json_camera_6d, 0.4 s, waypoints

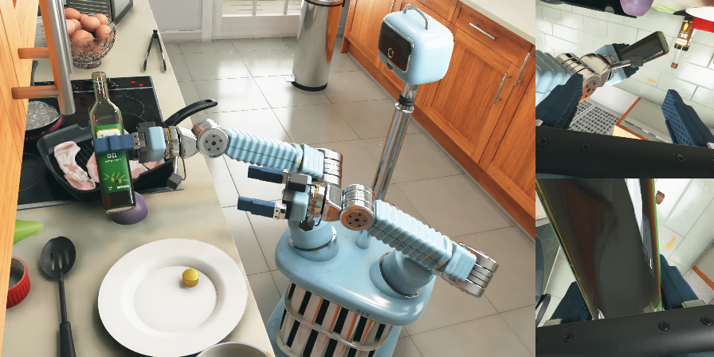R -334 -54 971, -94 14 -32, 29 -22 -93, 66. L -38 18 993, -98 -18 7, -16 60 -78, 94. Camera 1670, 10 -78 -62
{"right": {"position": [-0.334, -0.054, 0.971], "rotation": [0.203, 0.965, -0.165, 0.288, -0.220, -0.932], "gripper": 0.066}, "left": {"position": [-0.038, 0.018, 0.993], "rotation": [-0.099, 0.778, 0.620, -0.164, 0.602, -0.781], "gripper": 0.094}}

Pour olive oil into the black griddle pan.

{"right": {"position": [-0.351, -0.042, 0.983], "rotation": [0.285, 0.852, -0.440, 0.207, -0.502, -0.840], "gripper": 0.056}, "left": {"position": [-0.038, 0.018, 0.993], "rotation": [-0.099, 0.778, 0.620, -0.165, 0.602, -0.782], "gripper": 0.094}}
